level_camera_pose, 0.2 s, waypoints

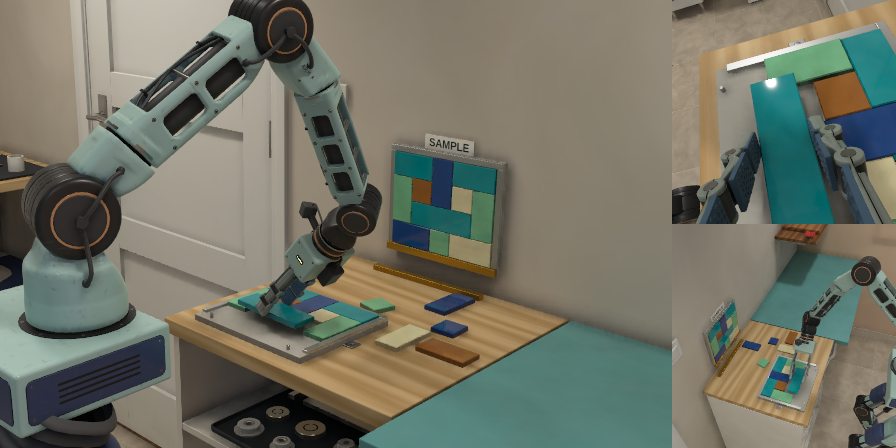R -95 583 1511, -49 74 46, 68 -1 73, 48. Base. Camera 640, 0 28 96, 100 -2 0
R476646628451574546568499573048 B500500500

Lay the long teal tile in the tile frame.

R476646628451574546568499573038
